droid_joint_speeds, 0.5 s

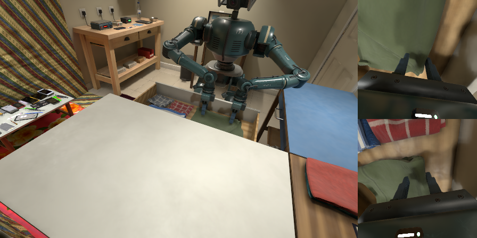R joints 79 15 -103 92 -111 72 -7, 452 1 686, 17 4 -99, -99 0 -17, 44. L joints 64 44 -83 106 60 -79 -31, 454 171 685, 17 -1 -99, -98 8 -17, 42. Torso joints 257. Base. Camera 1294 137 1275, -74 -26 -62, -38 92 7

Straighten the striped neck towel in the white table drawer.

[0.12, 0.05, 0.08, 0.15, 0.10, 0.12, 0.04, 0.60, 0.10, 0.06, 0.08, 0.15, 0.12, -0.15, 0.04, 0.62, 0.000, 0.000, 0.000, 0.000]
